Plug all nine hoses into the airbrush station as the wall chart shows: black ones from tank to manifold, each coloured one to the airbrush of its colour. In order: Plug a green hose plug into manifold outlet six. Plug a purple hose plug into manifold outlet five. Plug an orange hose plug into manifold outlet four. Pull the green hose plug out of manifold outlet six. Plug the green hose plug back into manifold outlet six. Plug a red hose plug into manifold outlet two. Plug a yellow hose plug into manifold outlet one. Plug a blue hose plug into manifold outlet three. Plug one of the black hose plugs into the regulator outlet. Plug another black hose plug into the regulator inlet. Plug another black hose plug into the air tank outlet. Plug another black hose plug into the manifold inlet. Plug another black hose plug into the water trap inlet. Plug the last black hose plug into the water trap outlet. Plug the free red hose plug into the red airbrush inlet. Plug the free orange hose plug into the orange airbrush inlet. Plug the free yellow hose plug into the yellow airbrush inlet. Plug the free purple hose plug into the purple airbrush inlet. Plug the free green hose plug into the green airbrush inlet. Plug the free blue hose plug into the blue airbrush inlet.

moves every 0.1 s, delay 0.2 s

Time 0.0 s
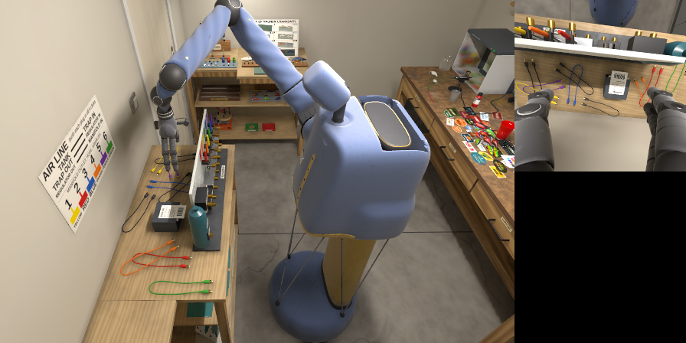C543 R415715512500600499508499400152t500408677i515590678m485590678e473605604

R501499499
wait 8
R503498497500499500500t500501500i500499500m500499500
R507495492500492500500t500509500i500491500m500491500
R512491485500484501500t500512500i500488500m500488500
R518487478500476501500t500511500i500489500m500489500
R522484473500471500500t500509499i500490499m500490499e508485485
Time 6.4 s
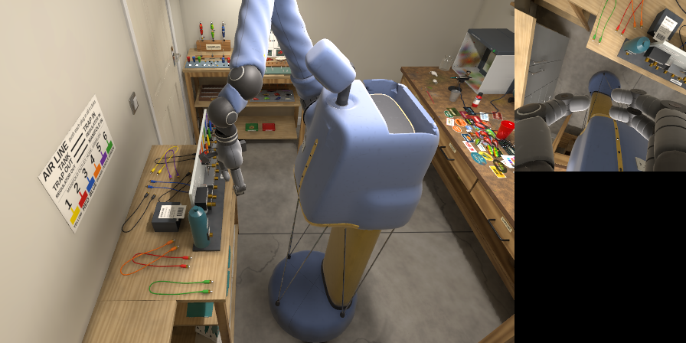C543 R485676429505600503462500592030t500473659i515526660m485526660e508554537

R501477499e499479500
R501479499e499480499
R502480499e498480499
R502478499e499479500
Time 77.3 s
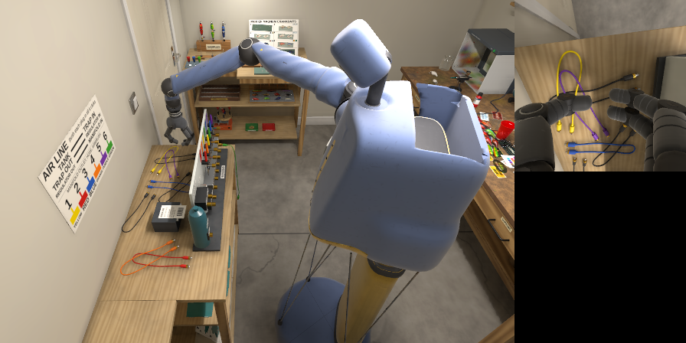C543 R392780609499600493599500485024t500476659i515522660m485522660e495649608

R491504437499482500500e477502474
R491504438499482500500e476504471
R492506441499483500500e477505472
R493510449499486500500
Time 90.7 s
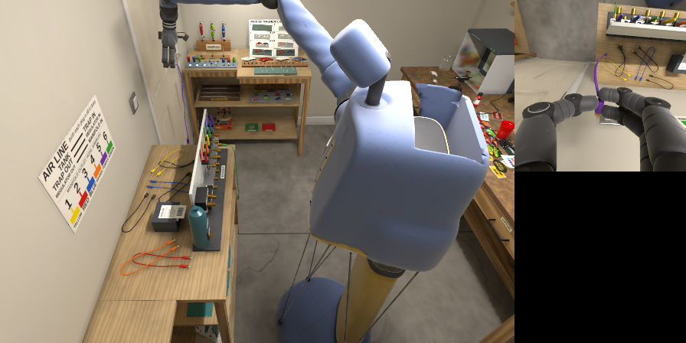C543 R397674629485599499505499400002t500486659i515507661m485512661e520589608

R560499529501499498500t500515491i500487492m500487493
R568499521500500497500i500487492m500488493e552502526
R573499510500500497500t500516490i500486492m500486493e558502525
R574500495t500518488i500485490m500485491e563504524
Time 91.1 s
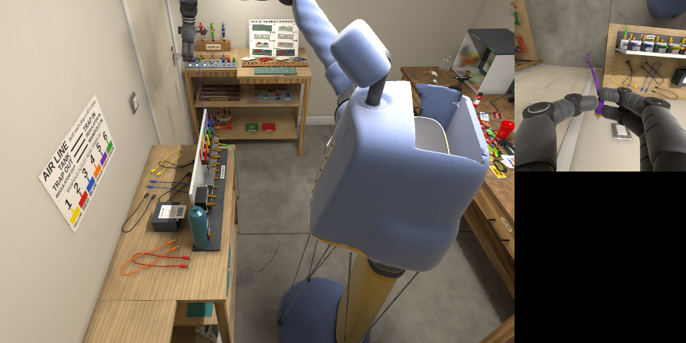C543 R418674645486599500505500400002t500486659i515507661m485512661e538589621

R572502483500500497500t500519487i500483489m500484490
R563503471e552511517
R554506464499499497500e544507511
R545510460500499497500e535505507
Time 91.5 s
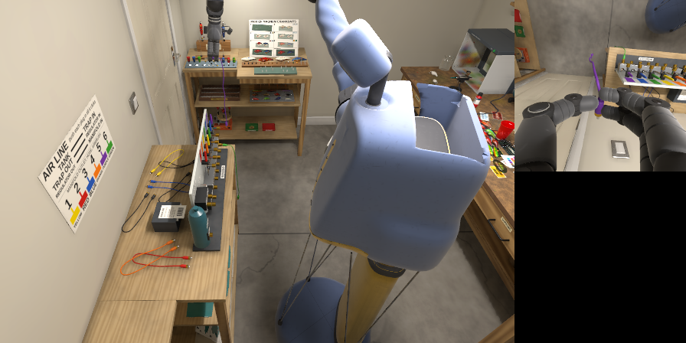C543 R445675647488599500505501400001t500486659i515507661m485512661e567591633

R541516459501500497500e529508506
R538524460501500497500e524514508
R535532462501500497500e519519509
R528539462e510521509
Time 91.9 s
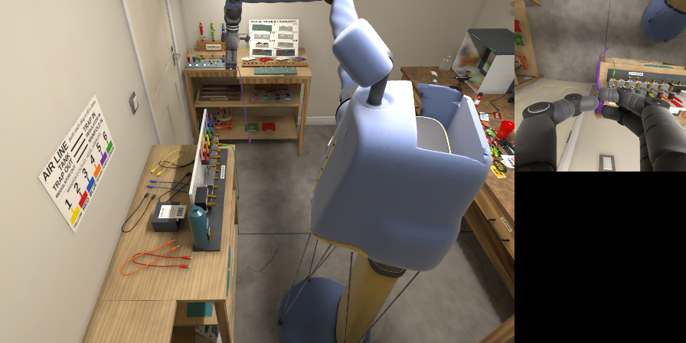C543 R469680632490600502506502400001t500486659i515506661m485512661e585594637

R519544461501500498500e501519508
R510548460502500498500e491514506
R505552462502500499500e483512504
R502558466502500499500e477513504
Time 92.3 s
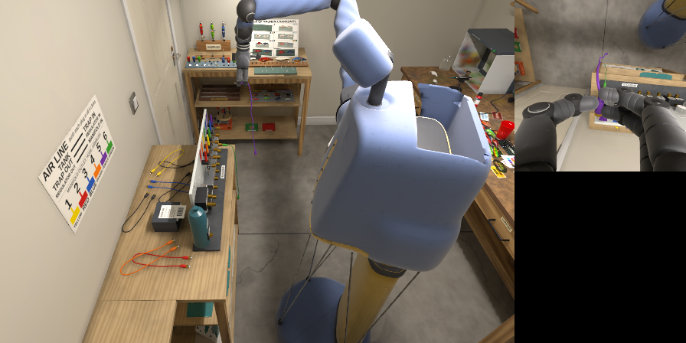C543 R481696617493600504506505400001t500486659i515506661m485512661e590601641

R501564473503500499500e471515504
R500571481503500500500e469520504
R498574487502500501500e468525504
R495573493502499501500e466527504
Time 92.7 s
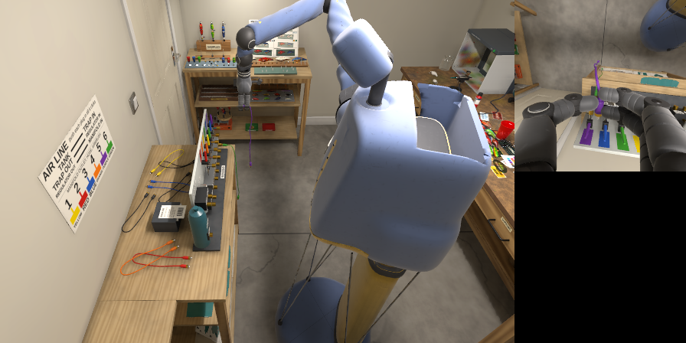C543 R483721604495599509506509401001t500486659i515506661m485512661e579605641

R491568496502499501500e465529503
R488560498502500501500e465526500
R485553499e468526499
R485545499502500502500e476533502
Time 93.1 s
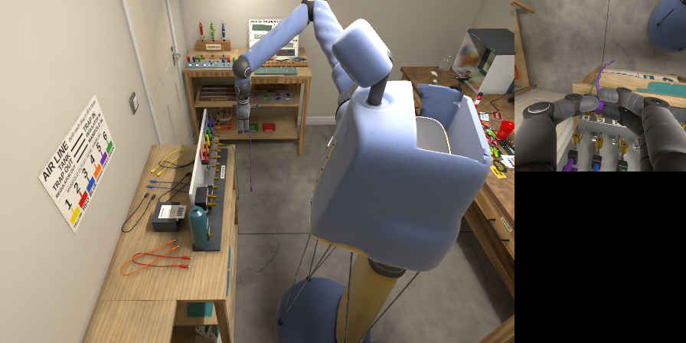C543 R480752600496599513506513401001t500486659i515506661m485512661e562614641

R487539499e486542506
R490535500e493547507
R491532500e498546507
R489526500e498541505
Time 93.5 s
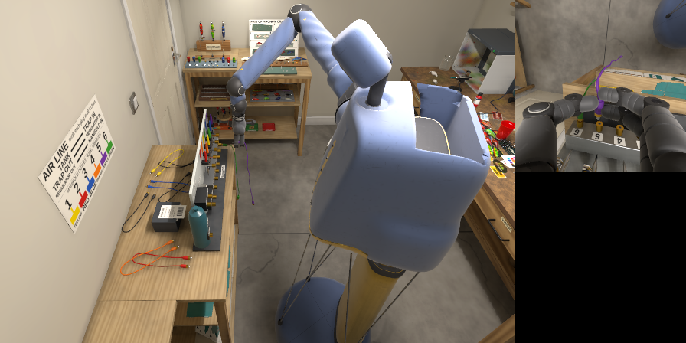C543 R474773600495599515506515401001t500486659i515506661m485512661e549626640

R485518500e495533502
R484510499e496527501
R486505498t500517489i500486491m500485492e498524501
R492501499t500514491i500488493m500487493e500516501
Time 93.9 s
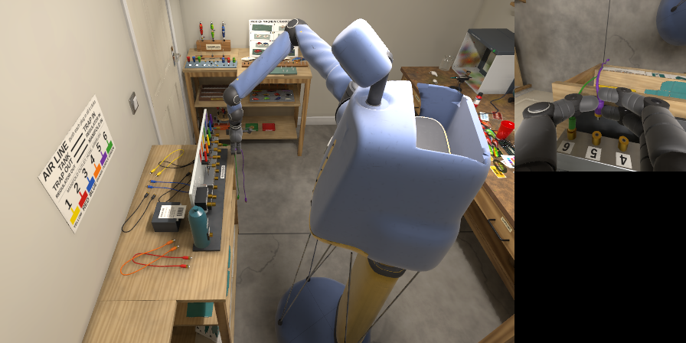C543 R470784600495599515506515401001t500486659i515506661m485512661e546642641

hold
hold
hold
hold
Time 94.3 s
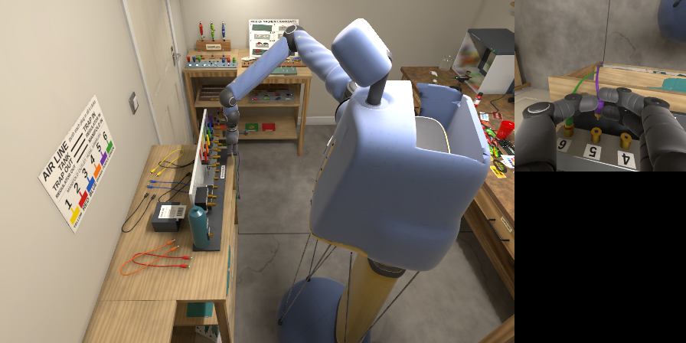C543 R465786600495599515506515401001t500486659i515506661m485512661e546648642

hold
R500498499
R500498500
hold
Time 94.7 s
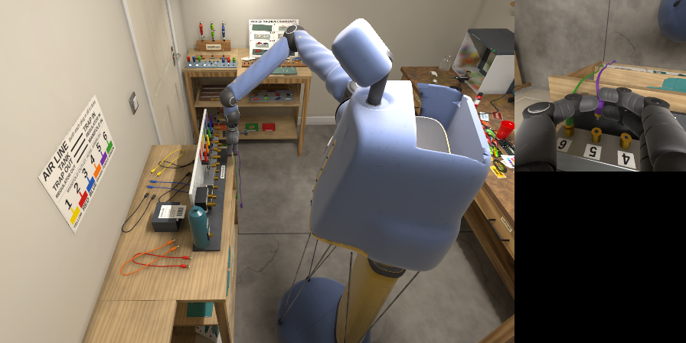C543 R465786600494599515506515401001t500486659i515506661m485512661e546648642

hold
hold
hold
hold
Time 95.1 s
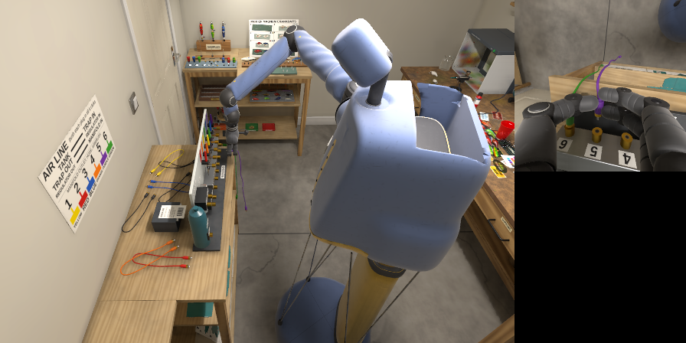C543 R465786600494599515506515401001t500486659i515506661m485512661e546648642

hold
hold
hold
hold
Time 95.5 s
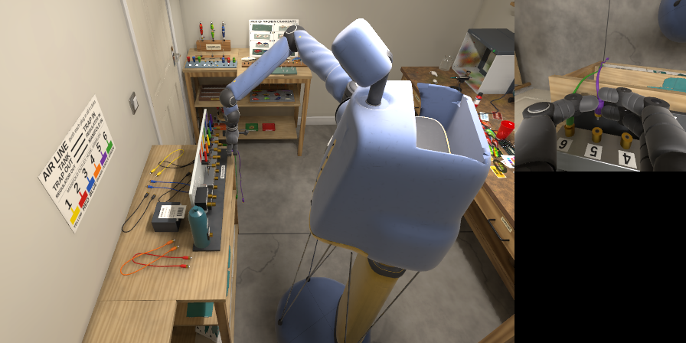C543 R465786600494599515506515401001t500486659i515506661m485512661e546648642

hold
R495498498501499499500
R489498498
R486499498
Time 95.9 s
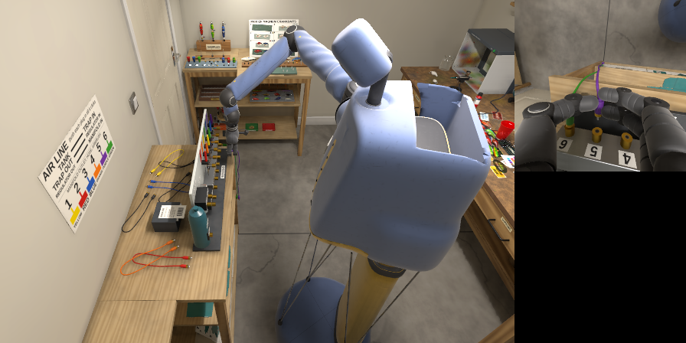C543 R465786600494599515506515401001t500486659i515506661m485512661e546648642

R488499499
R492498499
R494498499500500500500t500516490i500487492
R496498499497500500500t500515491i500488492
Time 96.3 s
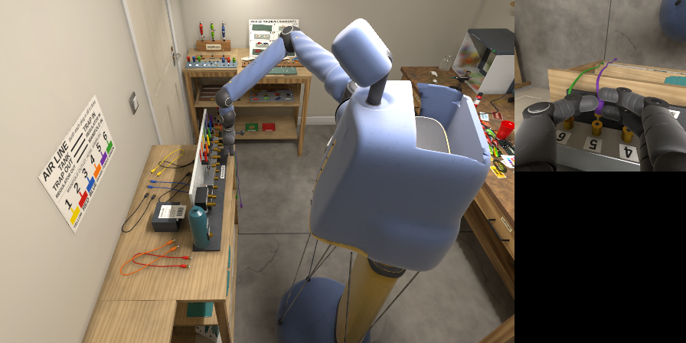C543 R460787600495599516507516402001t500486659i515506661m485512661e541648640

R497498499495500500500
R498498499493500500500t500516490i500487492
R498499499493500500500t500517489i500485491m500485492
Rt500519487i500484489m500484490
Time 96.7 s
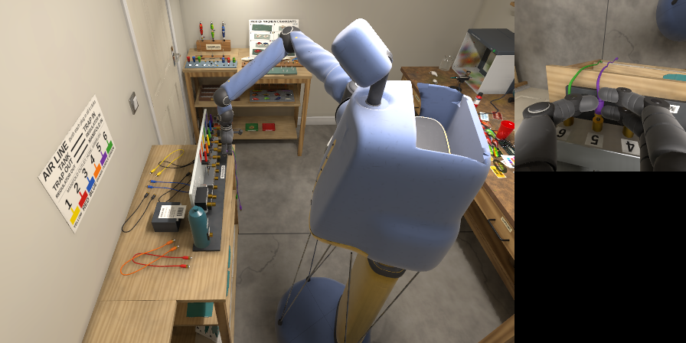C543 R458786600496599512507512401001t500486660i515506661m485513661e541648640

R499498499t500520487i500483489m500483490
hold
hold
hold
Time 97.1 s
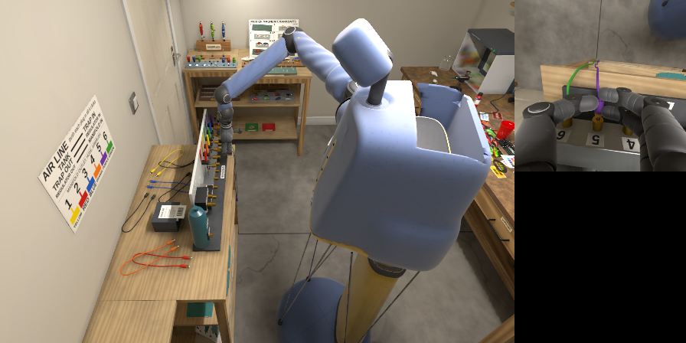C543 R458787600496600506507506400001t500486660i515506661m485512661e544649641

hold
hold
hold
hold
